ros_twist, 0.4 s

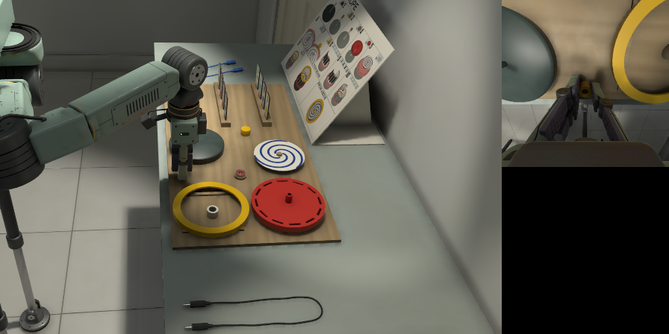R 576 -144 37, 0 0 -100, 0 -100 0, 18. Base. Camera 509 -1135 826, 17 77 -61, 99 -15 9

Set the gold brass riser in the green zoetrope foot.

twist: {linear: {x: 0.023, y: 0.061, z: 0.189}, angular: {x: 0.00, y: 0.00, z: 0.00}}
gripper: {position: 0.009}
cmd_vel: {linear: {x: 0.000, y: 0.000}, angular: {z: 0.000}}
